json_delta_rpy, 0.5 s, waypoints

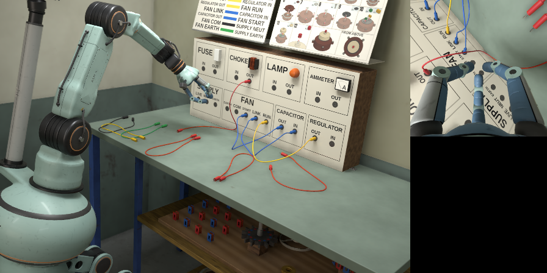R 581 4 158, 56 -47 -69, 10 86 -50, 18, tips 0 -18 146, 15 8 146, -14 8 146. Base. Camera -693 -1259 630, 67 66 -34, 72 -69 7

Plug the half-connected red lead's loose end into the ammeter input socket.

{"arm": {"position": {"x": -19.3, "y": 28.6, "z": -39.3}, "rotation": {"roll": 24.9, "pitch": 9.7, "yaw": -37.6}, "grip": 0.14, "thumb": {"thumb_x": 0.0, "thumb_y": 0.3, "thumb_z": 0.3}, "index": {"index_x": 1.0, "index_y": 0.6, "index_z": 0.5}, "middle": {"middle_x": -1.2, "middle_y": 0.7, "middle_z": 0.5}}}
